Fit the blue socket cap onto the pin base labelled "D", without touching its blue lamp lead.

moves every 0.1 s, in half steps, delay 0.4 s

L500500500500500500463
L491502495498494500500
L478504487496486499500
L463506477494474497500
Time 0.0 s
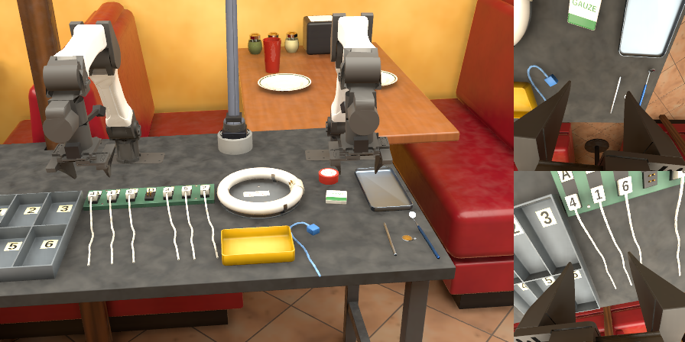C526 R404650551501600499600499497075 L552650549499600499600501499075

L449508466489462495500
L440512459487454496500
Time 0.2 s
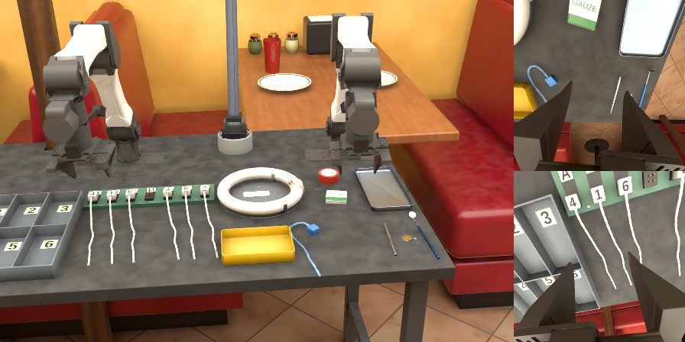C526 R404650551501600499600499497075 L552650549499600499600501499039

L438514458485448494500
L436522456485444494500
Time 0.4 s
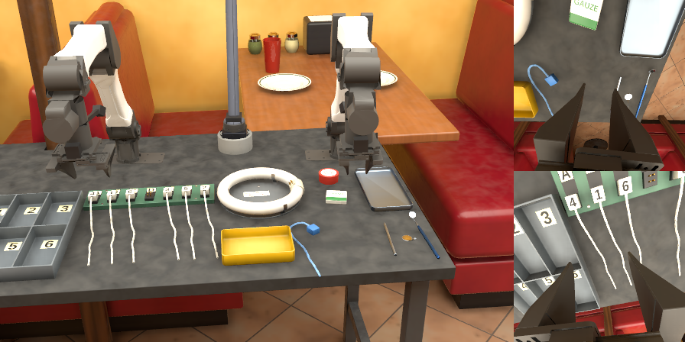C526 R404650551501600499600499497075 L550650548499600499600501501038

L438528456485442494500
L438544454485442494500
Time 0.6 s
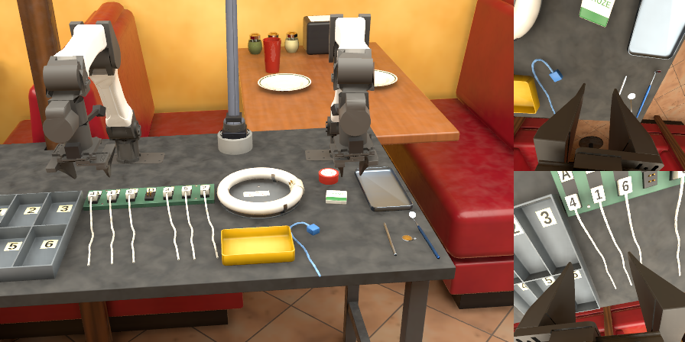C526 R404650551501600499600499497075 L546651546500600496600500509038

L435560452483442494500
L441568453483446494500
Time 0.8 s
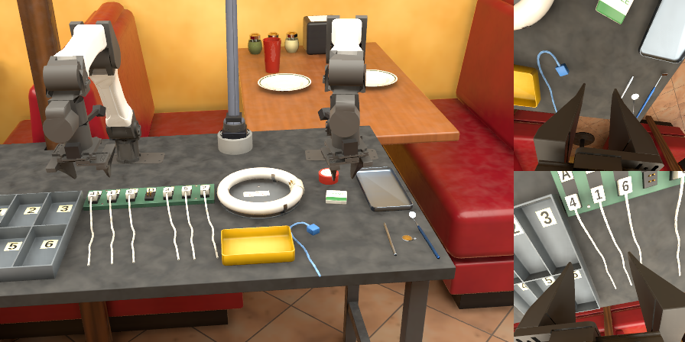C526 R404650551501600499600499497075 L541652544501600494598500520038

L450566456485452494500
L466550458485464496500
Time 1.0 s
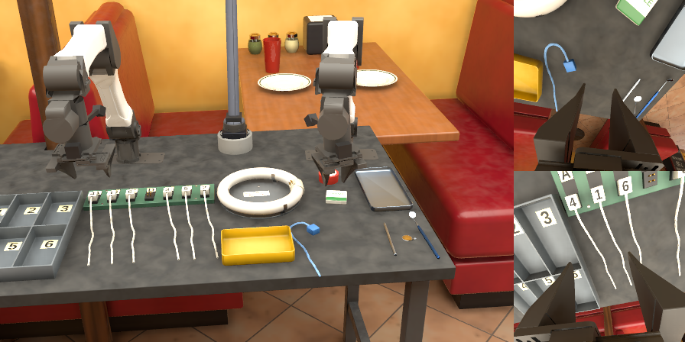C526 R404650551501600499600499497075 L535655541504600491594499534038

hold
L493516477
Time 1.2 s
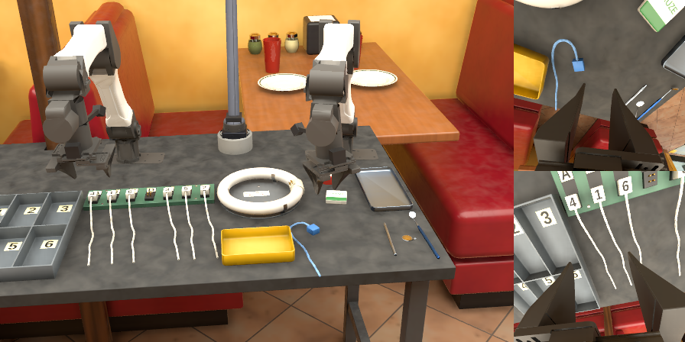C526 R404650551501600499600499497075 L530661539506599490590498544038

hold
hold
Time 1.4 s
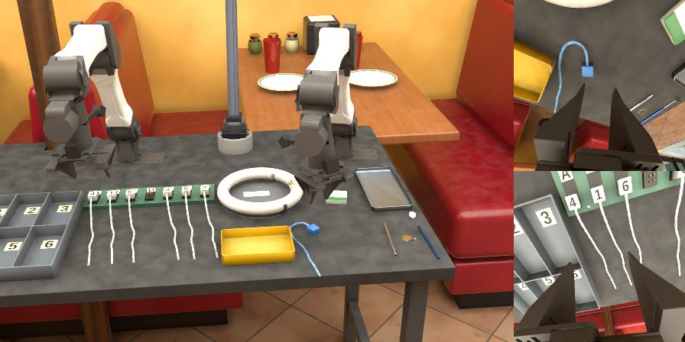C526 R404650551501600499600499497075 L527664537508599488586499551038

hold
hold
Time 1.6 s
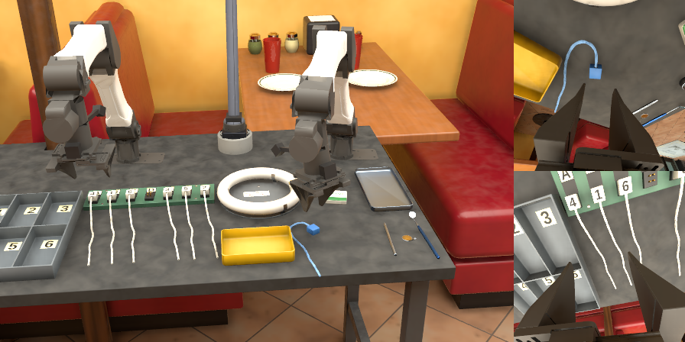C526 R404650551501600499600499497075 L527665535508599487585500553038

L502504498
hold
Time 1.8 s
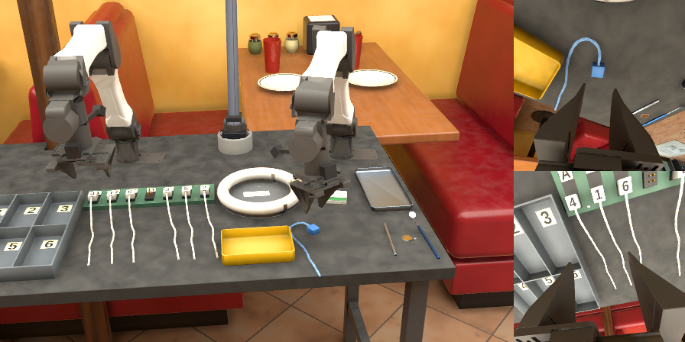C526 R404650551501600499600499497075 L526665535509599486584500554038

hold
L505532495501490504500
L507558495499486510500
L503572494500484514500
L496566488498486514500
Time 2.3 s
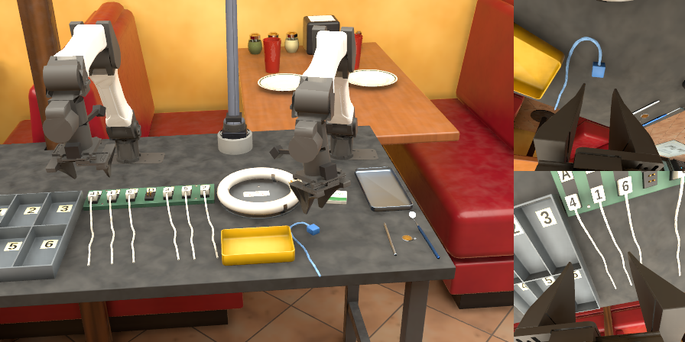C526 R404650551501600499600499497075 L526665535509599486584500555038

L488548481494490513500
L485534480
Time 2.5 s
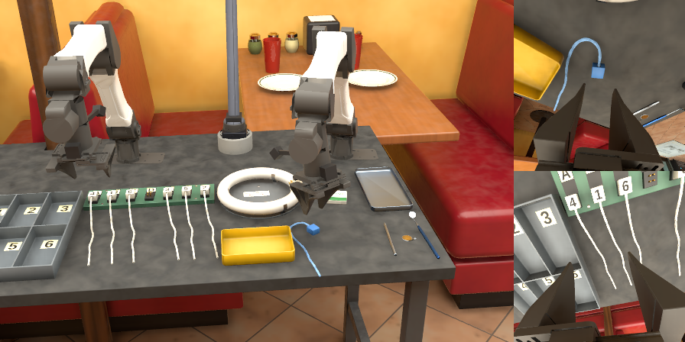C526 R404650551501600499600499497075 L528668535509599487583500556038

L490526483
hold
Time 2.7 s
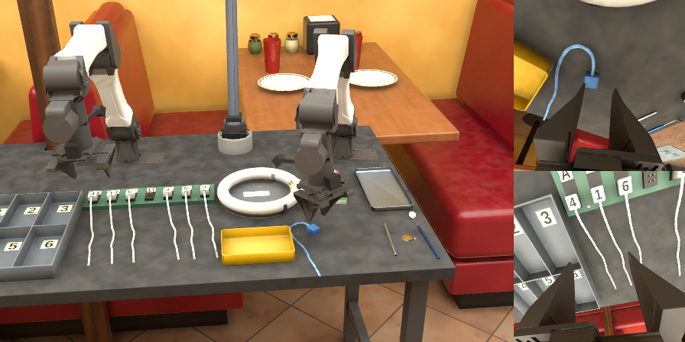C526 R404650551501600499600499497075 L529674536507599490580501560038

hold
hold
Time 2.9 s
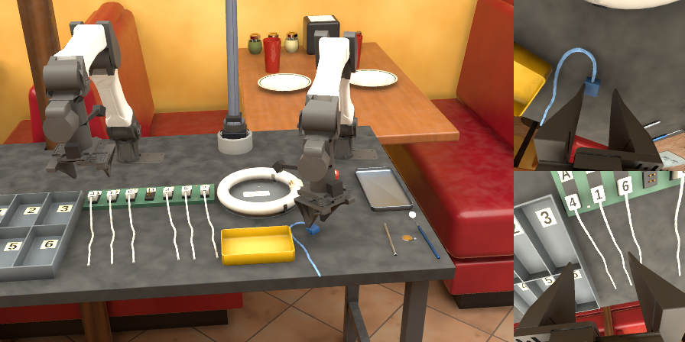C526 R404650551501600499600499497075 L527676535503599487579506561038

hold
hold
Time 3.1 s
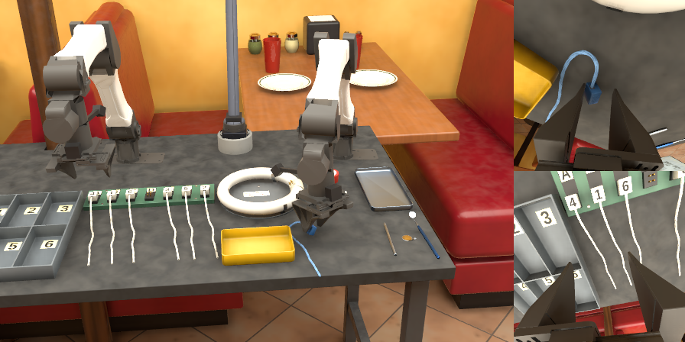C526 R404650551501600499600499497075 L527678534502599487579506561038

hold
hold
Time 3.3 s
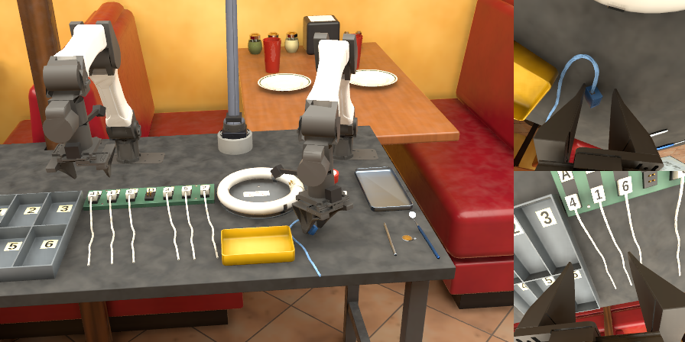C526 R404650551501600499600499497075 L526678534502599487579506561038

hold
hold
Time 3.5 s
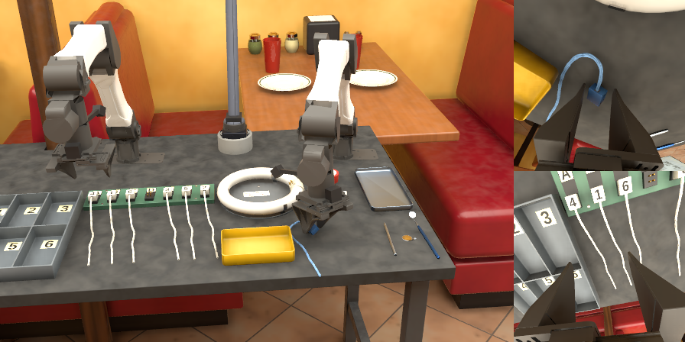C526 R404650551501600499600499497075 L526678534502599487579506561038

hold
hold
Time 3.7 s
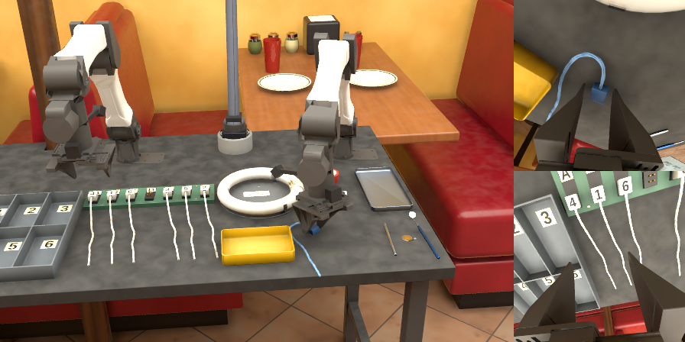C526 R404650551501600499600499497075 L526678534502599487579506561038

L504504498500498500462
hold
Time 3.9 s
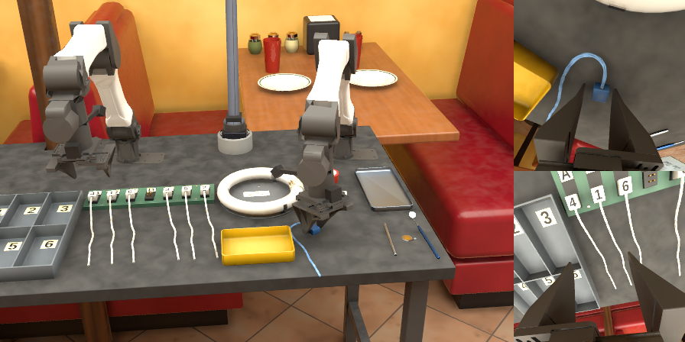C526 R404650551501600499600499497075 L526678534502599487579506561038

hold
hold
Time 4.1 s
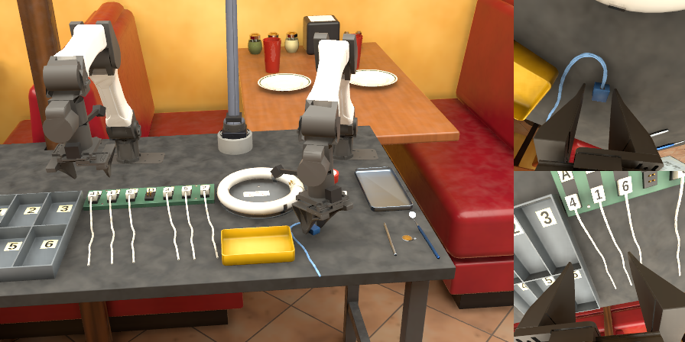C526 R404650551501600499600499497075 L527678534502599487579506561038

hold
hold
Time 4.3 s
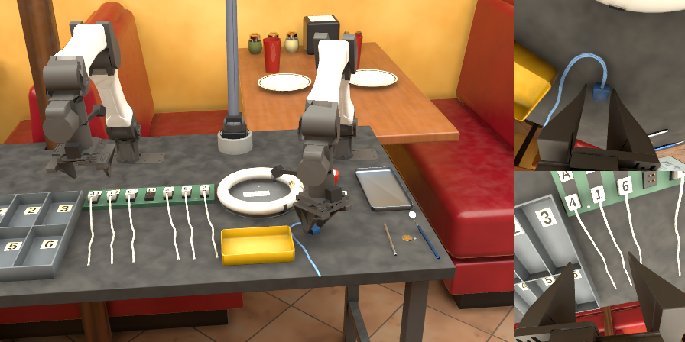C526 R404650551501600499600499497075 L527678534502599487579506561019

L500474500500500498500
L498442502500504498500
L496402513498514496500
L495374527498526496500
L492368545499540494500
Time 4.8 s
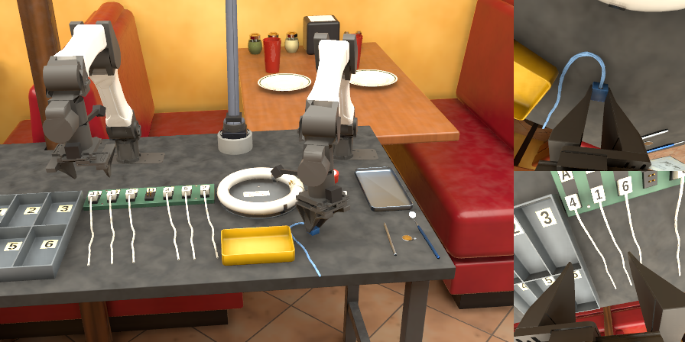C526 R404650551501600499600499497075 L527677534502599487579507561019

L489376556503550494500
L484390565505556493500
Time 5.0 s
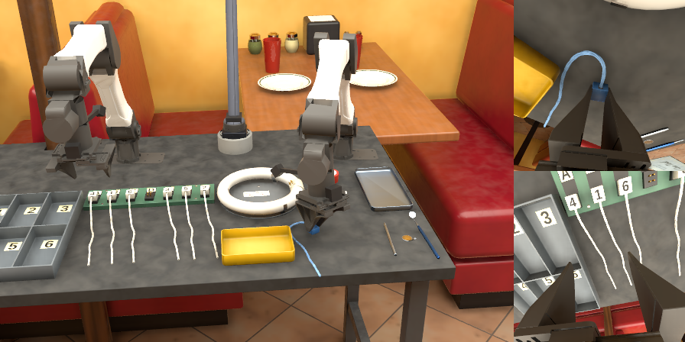C526 R404650551501600499600499497075 L526674533502599485579508561019

L479404571505560493500
L467426585505562495500
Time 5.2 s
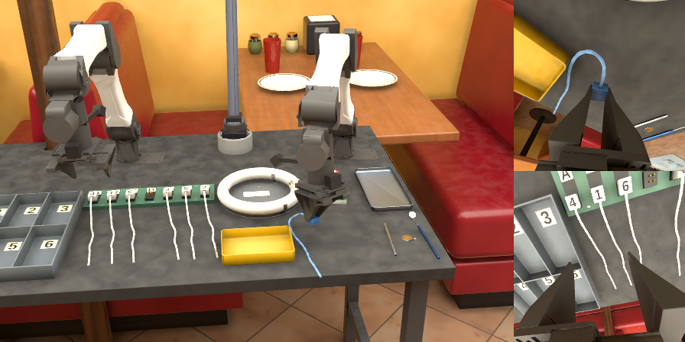C526 R404650551501600499600499497075 L525664533501598481582510556019

L452446595506562497500
L438466599504562498500
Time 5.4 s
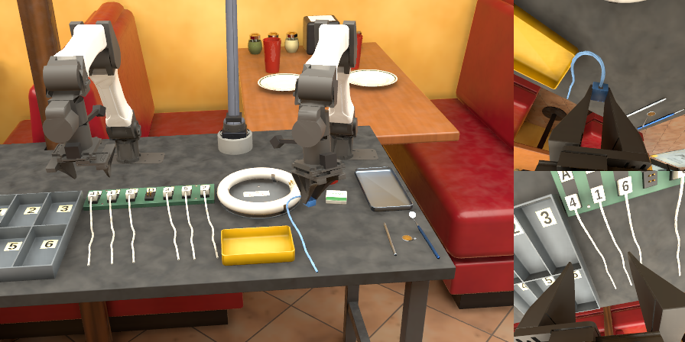C526 R404650551501600499600499497075 L523653536499598479589510544019

L428480596504560499500
L420490595502560500500
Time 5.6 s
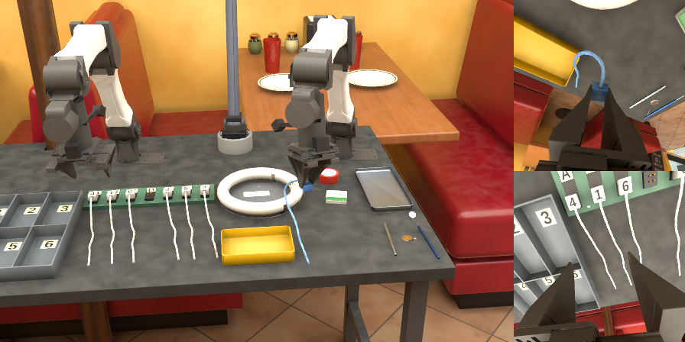C526 R404650551501600499600499497075 L520646540498598479595509531019

L417494593500558502500
L415496594498558502500
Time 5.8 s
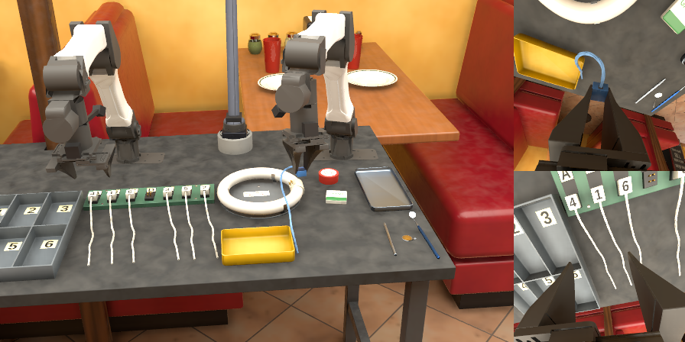C526 R404650551501600499600499497075 L517643545496598480598508521019

L413494590496558502500
L411490588496558502500
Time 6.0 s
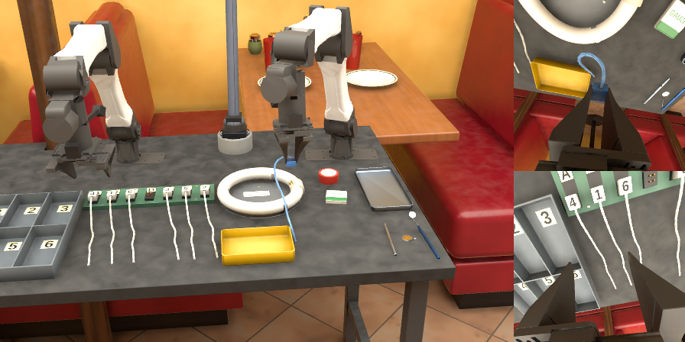C526 R404650551501600499600499497075 L511642553494598481600507506019

L408488587497556504500
L409488588497556504500
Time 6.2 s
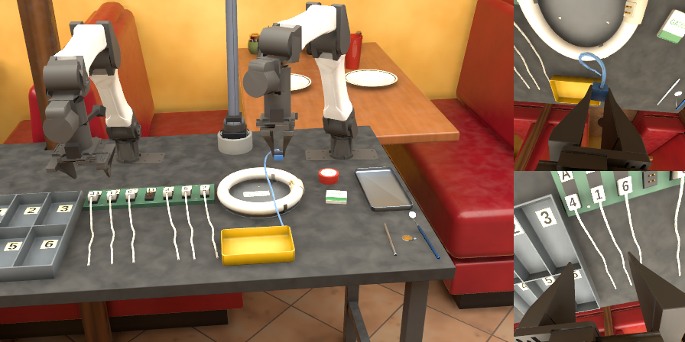C526 R404650551501600499600499497075 L503642562491598483599507488019

L409486590497556504500
L409486590496556502500
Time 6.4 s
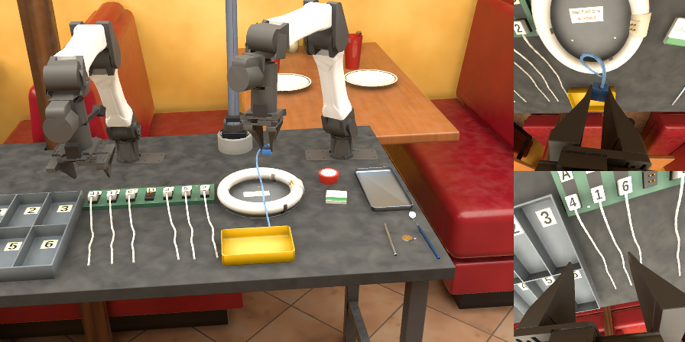C526 R404650551501600499600499497075 L498641567489598484597507477019

L409490590498556502500
L413496590500554500500
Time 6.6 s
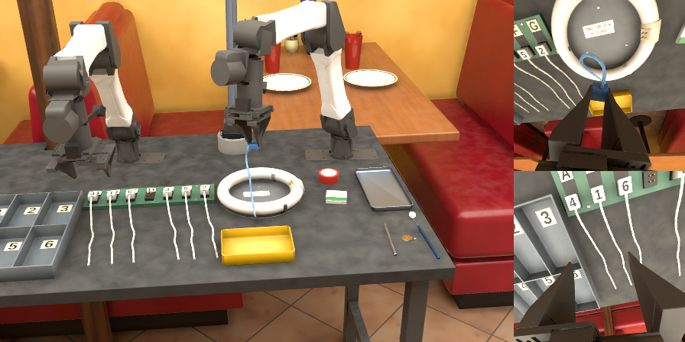C526 R404650551501600499600499497075 L491641574486598485593507464019

L419502591500554498500
L424512586501556496500
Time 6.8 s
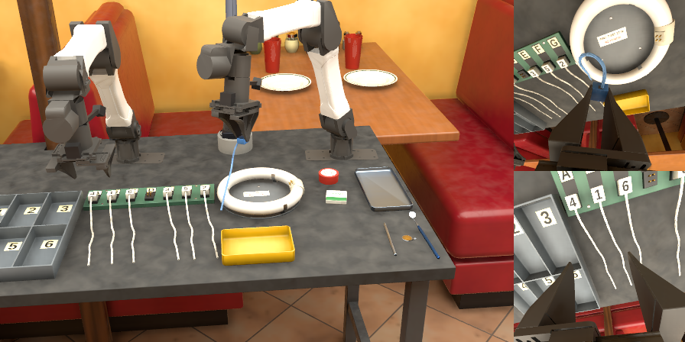C526 R404650551501600499600499497075 L484639581483597486587508451019

L430522580501556494500
L435532573501556494500
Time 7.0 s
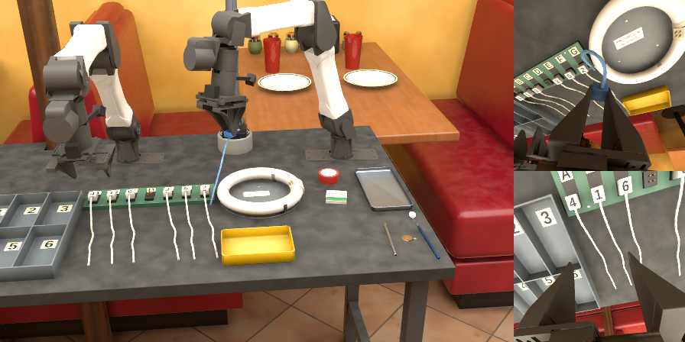C526 R404650551501600499600499497075 L476639588480597487579508439019

L438536569501556494500
L447532559501550494500
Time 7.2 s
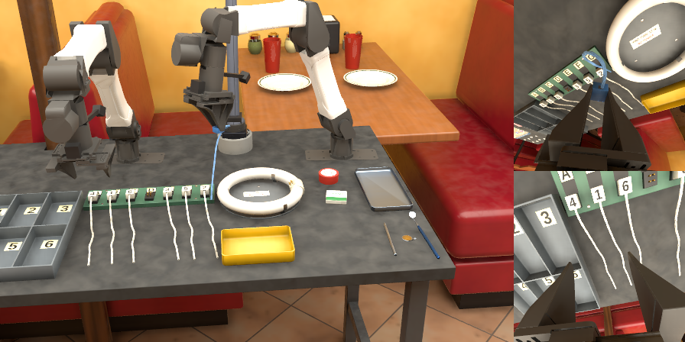C526 R404650551501600499600499497075 L470639594478597489570508429019

L456524546501540496500
L474514530501528496500
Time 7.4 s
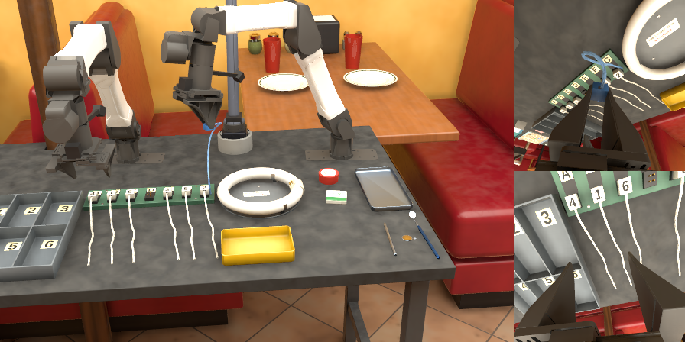C526 R404650551501600499600499497075 L464640600478597492560507420019

hold
hold
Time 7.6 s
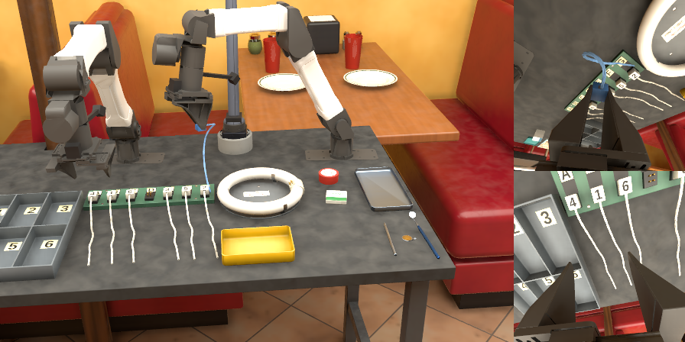C526 R404650551501600499600499497075 L459643606479598495549506413019

hold
hold
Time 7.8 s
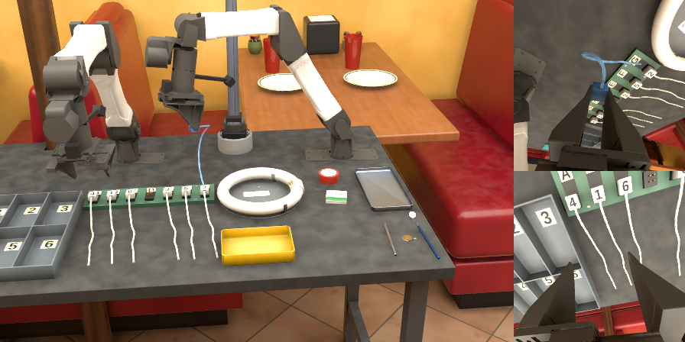C526 R404650551501600499600499497075 L454645609479598497539506408019

L502502504
L501498504502504500500
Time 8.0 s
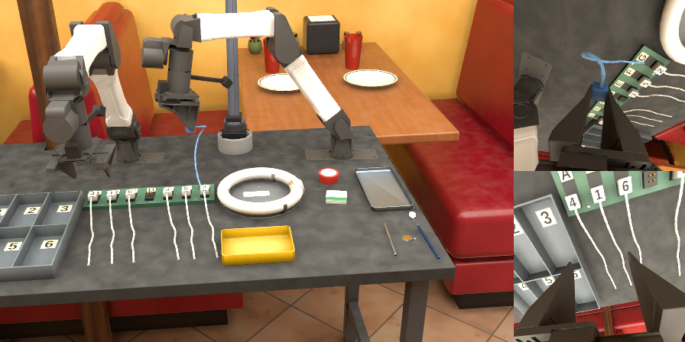C526 R404650551501600499600499497075 L454645610479598498537505407019

L497482504499508506500
L492460503498512514500
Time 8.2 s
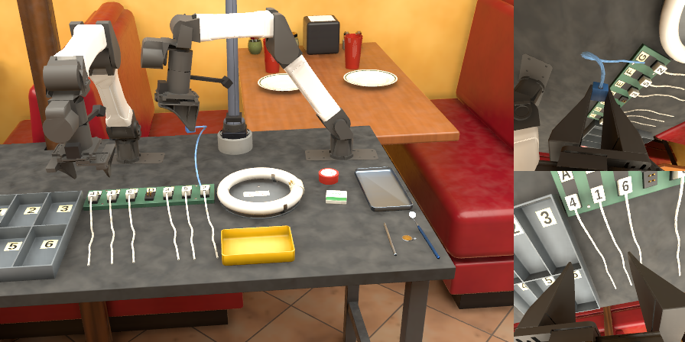C526 R404650551501600499600499497075 L454645610480598498536505407019

L491434505495520525500
L489410506492524533500
L485398508491528538500
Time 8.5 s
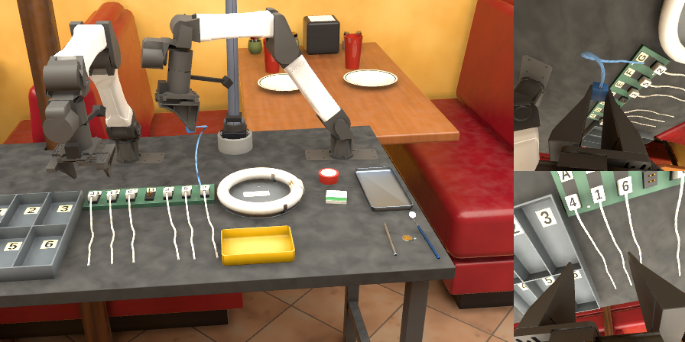C526 R404650551501600499600499497075 L454645610480598498536505407019

L481396507489530538500
L478410505490528534500
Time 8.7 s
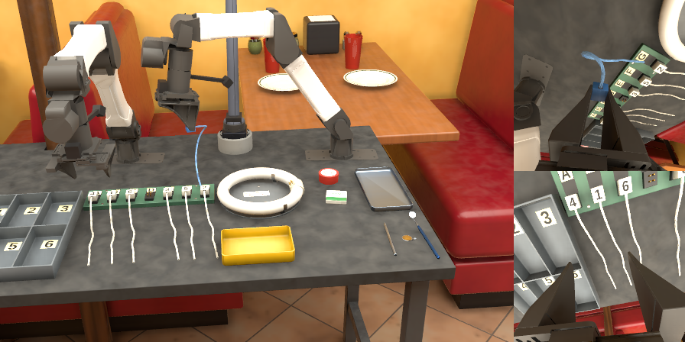C526 R404650551501600499600499497075 L454643610477597497534505406019

L482428504491524527500
L488454504
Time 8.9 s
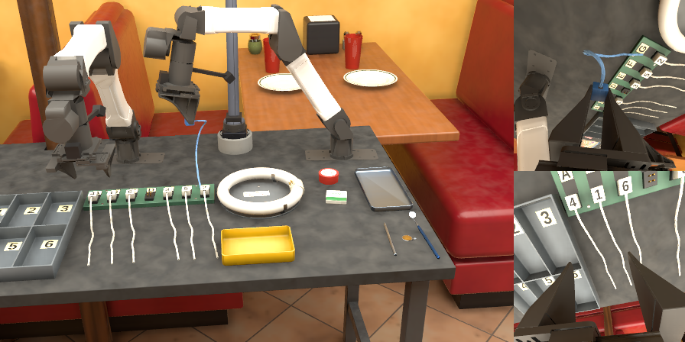C526 R404650551501600499600499497075 L454636610470595497529506405019

L493474505497512510500
hold
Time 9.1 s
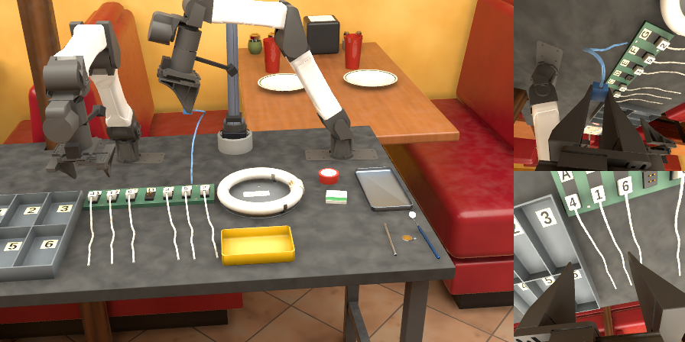C526 R404650551501600499600499497075 L452629611461592496523506403019

hold
hold
